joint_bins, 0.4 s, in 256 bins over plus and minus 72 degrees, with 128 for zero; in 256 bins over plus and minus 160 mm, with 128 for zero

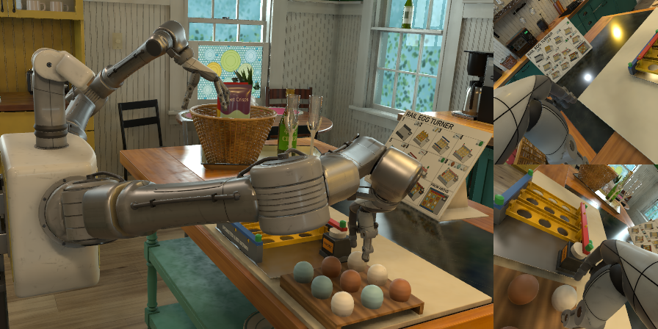R joints 93 78 -84 97 129 -57 -41, 644 -299 87, 0 0 -100, 33 95 0, 32, tips 13 17 134, 17 85 135, 7 47 81, -11 43 71. L joints 69 88 -22 117 100 -90 31, 543 360 296, 0 0 -100, -94 34 0, 104, tips 9 10 133, 25 -112 135, 6 -113 135, -11 -113 131. Torso joints 569. Base. Camera -71 -1136 561, 44 86 -27, 89 -44 4

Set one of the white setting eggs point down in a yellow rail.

124 128 128 130 126 132 128 80 128 128 128 128 128 128 128 128 128 128 128 128 128 128 128 128 128 128 128 255 128 128 128 128 128 128 128 128 128 128 128 128 128 128 128 128
